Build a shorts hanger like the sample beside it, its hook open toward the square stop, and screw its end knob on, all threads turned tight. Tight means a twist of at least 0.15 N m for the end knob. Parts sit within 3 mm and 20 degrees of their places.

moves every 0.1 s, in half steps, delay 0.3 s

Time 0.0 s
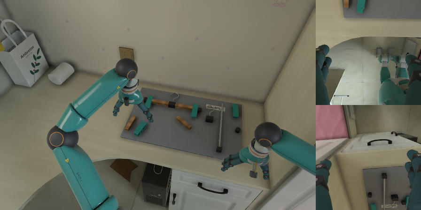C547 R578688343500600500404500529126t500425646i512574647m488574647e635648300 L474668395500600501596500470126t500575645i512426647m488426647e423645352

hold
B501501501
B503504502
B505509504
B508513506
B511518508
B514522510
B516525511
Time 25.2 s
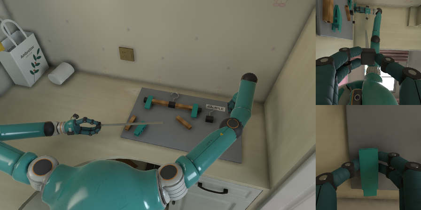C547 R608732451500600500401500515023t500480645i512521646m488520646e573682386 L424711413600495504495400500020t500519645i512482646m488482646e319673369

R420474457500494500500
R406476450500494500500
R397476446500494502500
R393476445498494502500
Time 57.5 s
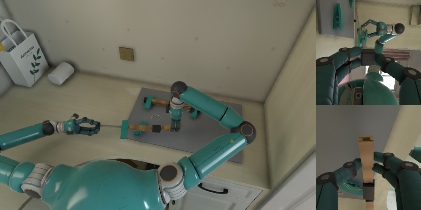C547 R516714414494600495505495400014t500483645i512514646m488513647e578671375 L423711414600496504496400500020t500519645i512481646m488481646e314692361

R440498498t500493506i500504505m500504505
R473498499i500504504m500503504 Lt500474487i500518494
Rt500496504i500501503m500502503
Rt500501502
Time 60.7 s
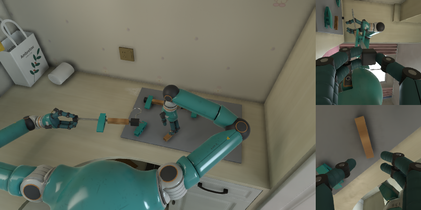C547 R511718415498600499558500419042t500470645i512529646m488529647e576674380 L396702418598482499482402500021t500520646i512482646m488482646e312691352

R500512500502490500500 L455490509501502494500e498506502
L467492507501502494500e500508502
R500502500 L478494502
hold
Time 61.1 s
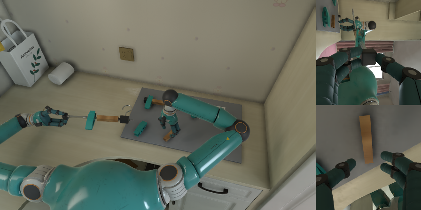C547 R512724415499600500570500429042t500470645i512529646m488529647e576677380 L384700420598478497478402500021t500520646i512482646m488482646e312690352

L498498500
L500500500499500496500
hold
hold
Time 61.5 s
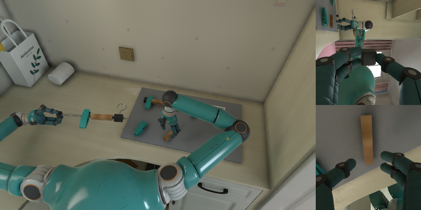C547 R511725415500600500572501430042t500470645i512529646m488529647e577677380 L379699421597477496477403500021t500520646i512482646m488482646e312691353

hold
hold
hold
hold
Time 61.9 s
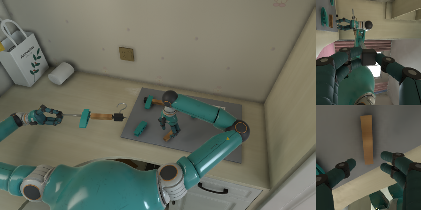C547 R511725415500600500572501430042t500470645i512529646m488529647e577677380 L379699421597476496476403500021t500520646i512482646m488482646e312691353

R500510500t500503500i500497500m500497500
R500522500500498498500t500504500i500495500m500495500
R500538500t500504500
R500546500t500504500i500495500m500495500
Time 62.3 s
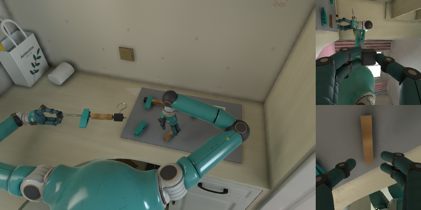C547 R511725415500600500572501430042t500470645i512529646m488529647e577677380 L379699421597476496476403500021t500520646i512482646m488482646e312691353

R500542500t500504500i500495500m500495500
R500528500t500504500i500495500m500495500
R500514500498498500500t500504500i500495500m500495500
Rt500504500i500495500m500495500
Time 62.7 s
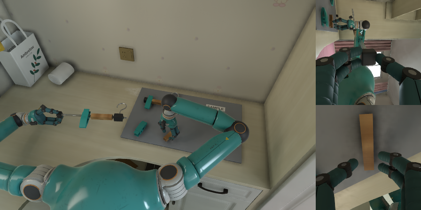C547 R511732415500600500572500431033t500474645i512524646m488524646e577680380 L379699421597476496476403500021t500520646i512482646m488482646e312691353

R500500500500500500500t500504500i500495500m500495500
Rt500504500i500495500m500495500
Rt500504500i500495500m500495500
Rt500501500i500499500m500499500
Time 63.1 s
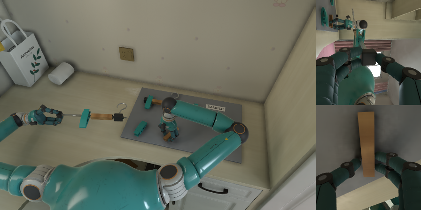C547 R511736415500600499573499432022t500479645i512518646m488518647e577681380 L379699421597476496476403500021t500520646i512482646m488482646e312691353

Rt500510496i500492497m500493497 Lm500516495
Rt500519491i500485493m500486493
Rt500524488i500481491m500481491
Lt500472485
Rt500523489
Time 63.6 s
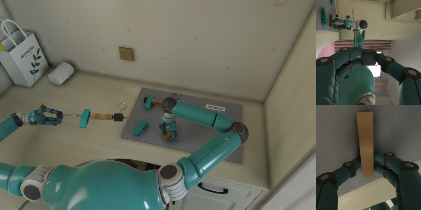C547 R511736415500600500573499431016t500481645i512515647m488515647e577681380 L379699421597476496476403500021t500520646i512482646m488482646e312691353

Ri500481492
hold
hold
R500490500
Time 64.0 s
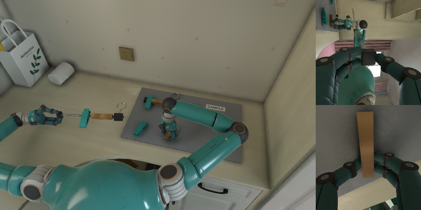C547 R511736415500600500573499431014t500483644i512514646m488514646e577681380 L379699421597476496476403500021t500520645i512482646m488482646e312691353

R500476498502502500500
R489454498502510500500
R477438499500518500500
R455426499500534500500e463468538
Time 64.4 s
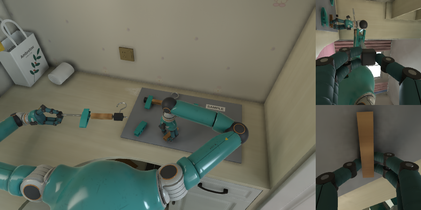C547 R511735415500600499573499431014t500483644i512514646m488514646e577681380 L379699421597476496476403500021t500519645i512482646m488482646e312691353

R434420497500548498500
R419418494500558498500
R411418496502564498500
R411420496501566496500e416430548
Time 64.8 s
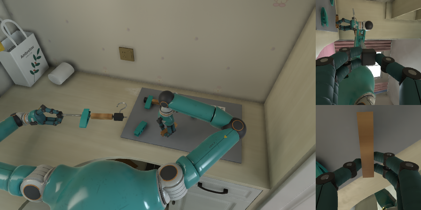C547 R506723415500600500562500421014t500483644i512514646m488514646e573677385 L379699421597476496476403500021t500519645i512482646m488482646e312692353

R411424496502564498500e415418532
R420440496502550500500e425438524
R432460498500536500500e431462522
R451478500500520500500e454480516
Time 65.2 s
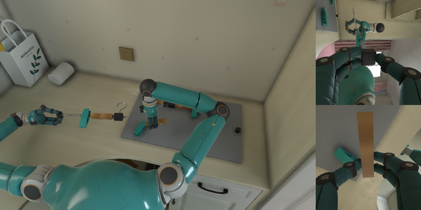C547 R488705414503600500522500402014t500483644i512514646m488514646e557666397 L379699421597476496476403501021t500519645i512482646m488482646e312691353

R470492502e473492510
R488500500e489498504
hold
hold
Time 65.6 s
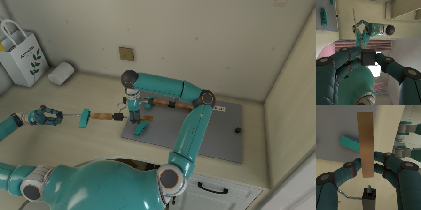C547 R473696414504600500494500400014t500483644i512514646m488514646e542656402 L379699421597476496476403500021t500519645i512482646m488482646e312691353

hold
hold
R498498500
R496496501498500500500
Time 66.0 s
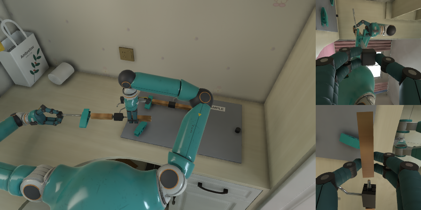C547 R472696414503600500493500400014t500483644i512514646m488514646e541655402 L379699421597476496476403500021t500519645i512482646m488482646e312691353

R494494501498500498500
R490494502498500498500
R484494501498500498500
R480496500
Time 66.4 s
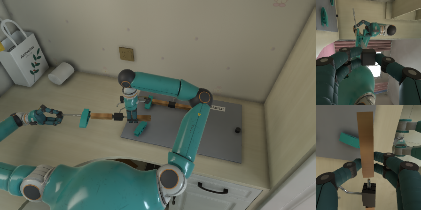C547 R471695414503600499493499400014t500483644i512514646m488514646e541655402 L379699421597476496476403500021t500519645i512482646m488482646e312691353

R474498501498500500500
R468500503
R454502503
R439502502e443490512
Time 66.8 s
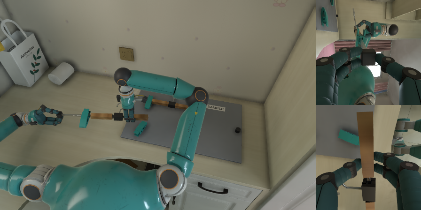C547 R468694414504600498493498400014t500483644i512514646m488514646e537655404 L379699421597476496476403500021t500519645i512482646m488482646e312691353

R423502504e429488511
R413502506e418492511
R411504506e414496508
R417502505
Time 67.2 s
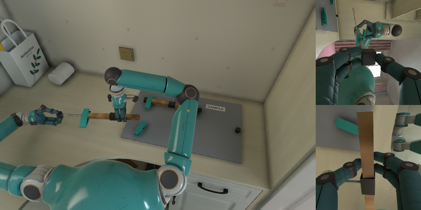C547 R457694415504600497494497400014t500483644i512514646m488514646e528654406 L379699421597476496476403500021t500519645i512482646m488482646e312691353

R437502503
R460502502
R482502502
hold
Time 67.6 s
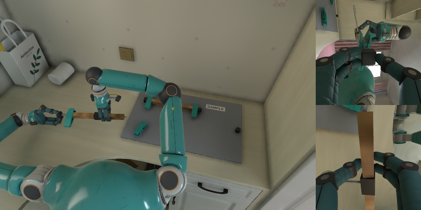C547 R439695416504600497494497400014t500483644i512514646m488514646e510653408 L379699421597476496476403500021t500519645i512482646m488482646e312691353

hold
R496500499t500517493i500485494m500486495
R494500499t500506498i500495498m500495498
R496498499t500499500i500501500m500501500
R500492500t500498500i500502500m500502500
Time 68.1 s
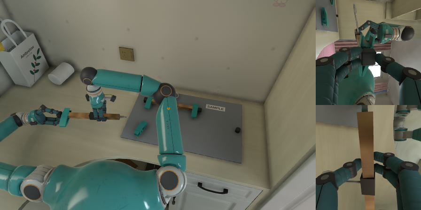C547 R435695417504600497493498400014t500483644i512514646m488514646e505653408 L379699421597476496476403500021t500519645i512482646m488482646e312691353

R500472500t500497500i500503500m500503500
R500454500t500496500i500504500m500504500
R509454502500494500500t500488500i500514500m500514500
R520464508500486500500t500486500i500516500m500516500e512482491
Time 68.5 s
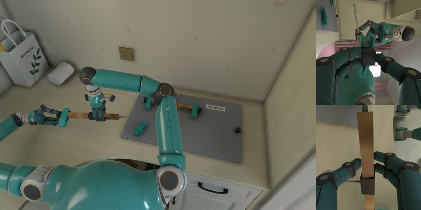C547 R434694416504600497493498400018t500481645i512516647m488516646e504653408 L379699421597476496476403500021t500519645i512482646m488482646e312691353

R549466519500474502500
R575464529500462502500t500495500m500507500e565496499
R600476539498456502500e585494495
R610490540498454502500e596498490
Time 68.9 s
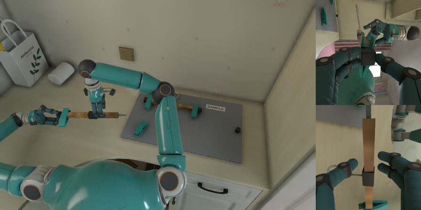C547 R436686417504600498498498400039t500470645i512527647m488527646e504649406 L379699421597476496476403500021t500519645i512481646m488481646e312691353

R609506541500454502500e597504486
R598524537500454502500e585516488
R573556528500452502500e571536498
R549586520500452502500e558554506
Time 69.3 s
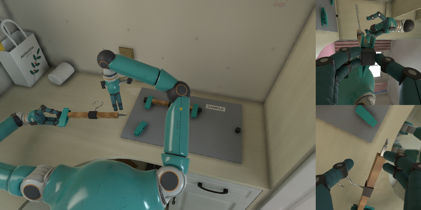C547 R456680425502600498528498404051t500465645i512533647m488533646e521648405 L379699421597476496476403500021t500519645i512481646m488481646e312691353

R531608512500454502500e547562511
R522618508500454502500e541566510
R518618507500456502500e534562507
R516610507500460502500
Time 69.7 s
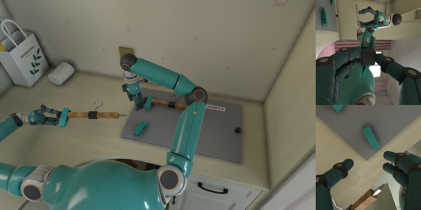C547 R472692431501600499560499420051t500465645i512534647m488533646e537655404 L379699421597476496476403500021t500519645i512481646m488481646e312691353

R511580504502468502500
R509552502502480500500
R502524502500490500500
hold
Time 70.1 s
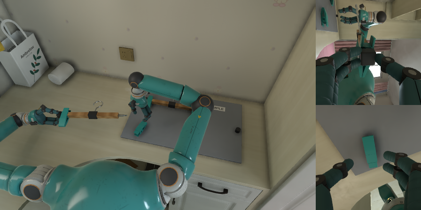C547 R476717432500600500582500443051t500465645i512534647m488533646e545669405 L379699421597476496476403500021t500519645i512481646m488481646e312691353

R500500500
hold
hold
hold
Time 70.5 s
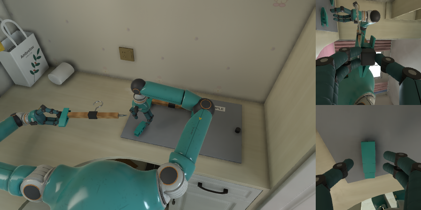C547 R477724433500600500588500452051t500465645i512534647m488533646e546673406 L379699421597476496476403500021t500519645i512481646m488481646e312691353

R500510500t500503500i500497500m500497500
R500522500t500504500i500495500m500495500
R500538500
R500548500t500504500i500495500m500495500
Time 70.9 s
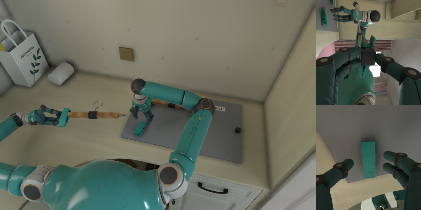C547 R478724433500600500587500451051t500465645i512534647m488533646e547673406 L379699421597476496476403500021t500519645i512481646m488481646e312691353

R500544500t500504500i500495500m500495500
R500530500t500504500i500495500m500495500
R498514500t500504500i500495500m500495500e500500500
Rt500504500i500495500m500495500
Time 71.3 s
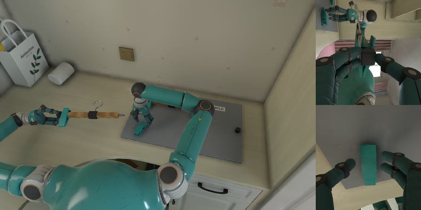C547 R478731433500600500587500451042t500469645i512529647m488529646e547677406 L379699421597476496476403500021t500519645i512481646m488481646e312691353

Rt500504500i500495500m500495500
Rt500504500i500495500m500495500
Rt500504500i500495500m500495500 Li500519493
R502494500t500504499i500496499m500497499
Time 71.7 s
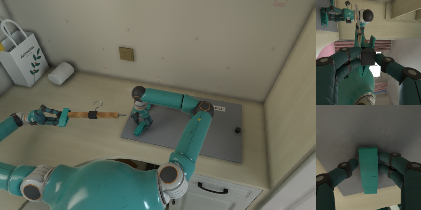C547 R477735433500600500587500451031t500474645i512523647m488523646e547678406 L379699421597476496476403500021t500519645i512481646m488481646e312691353

R502482500t500514495i500490496m500490496
R502462500502506498500t500523490i500483493m500483493
R504444501502518498500t500525489i500482493m500482493
R509430504500542498500i500481493
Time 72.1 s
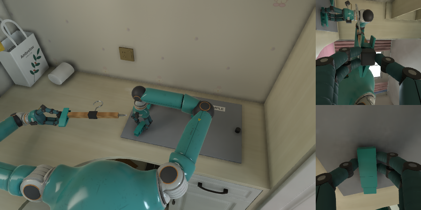C547 R477735433500600500587500451027t500476646i512520647m488520647e547678406 L379699421597476496476403500021t500519645i512481646m488481646e312691353

R515426505500566498500m500482493e503454487
R520424508502582498500e501450485
R522424508502590498500e503452483
R522426506502594498500
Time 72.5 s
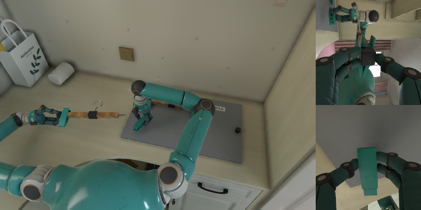C547 R479724433501600500579500439023t500478644i512519646m488519646e547673405 L379699421597476496476403500021t500519645i512481646m488481646e312691353

R521426504502596498500
R513436495504596497500
R503448477504594497500e498458482
R491464457504594497500e498456480
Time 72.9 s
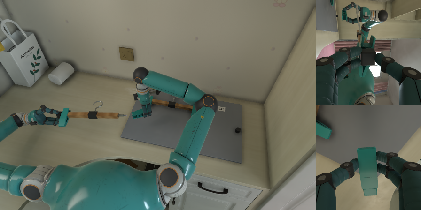C547 R483707435502600500526500403023t500478644i512519646m488518646e547662402 L379699421597476496476403500021t500519645i512481646m488481646e312691353

R479474439505596497500e498460480
R473484430506596499500e494462481
R473484428506596499500e492460479
R473484428504594499500e490460480
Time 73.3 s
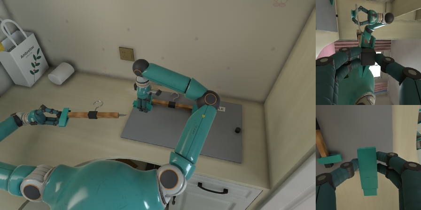C547 R484696430504600501457502410023t500478644i512519646m488518646e547653398 L379699421597476496476403500021t500519645i512481646m488481646e312691353

R471486428504594499500e485458479
R467488439504582499500e480470490
R462492455504564499500e470484504
R464496473502538500500e471492510
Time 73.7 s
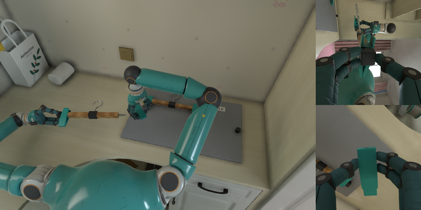C547 R478692415506600501409506459023t500478644i512519646m488518646e545645394 L379699421597476496476403500021t500519645i512481646m488481646e312691353

R471500490502518500500
R483500497
hold
hold
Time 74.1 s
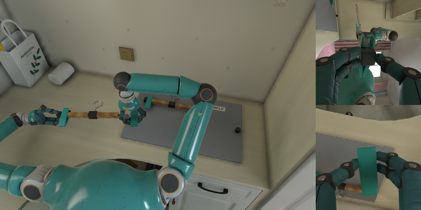C547 R471690405507600501400507505023t500478644i512519646m488518646e539640394 L379699421597476496476403500021t500519645i512481646m488481646e312691353

hold
hold
R498500500498500500500
R496500503496502501500
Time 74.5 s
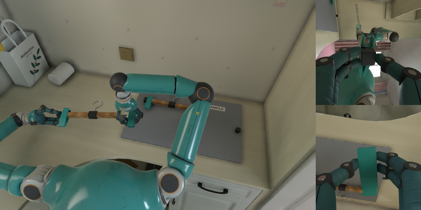C547 R469690405508600501401507508023t500478644i512519646m488518646e537640394 L379699421597476496476403500021t500519645i512481646m488481646e312691353

R495500503495502503500
R493500504495502503500
R489500504494504501500
R486500503494504501500
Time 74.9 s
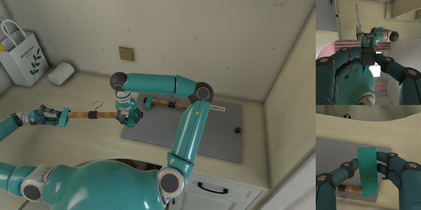C547 R468690405507600500401507508023t500478644i512519646m488518646e537640395 L379699421597476496476403500021t500519645i512481646m488481646e312691353

R480500502
R476502501
R472502502
R470502502
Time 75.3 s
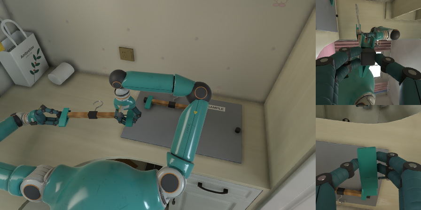C547 R466690406505600495401506510023t500478644i512519646m488518646e535641396 L379699421597476496476403500021t500519645i512481646m488481646e312691353

R466502503
R466502503e466494505
R472502502e472492502
R480500500
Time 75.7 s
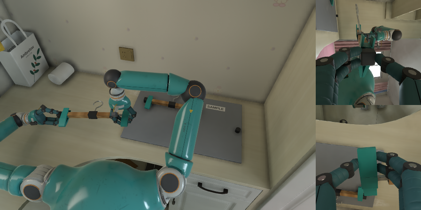C547 R460691406505600495401506510023t500478644i512519646m488518646e530641398 L379699421597476496476403500021t500519645i512481646m488481646e312691353

R490500500
hold
hold
R502500500t500518493i500485495m500487496
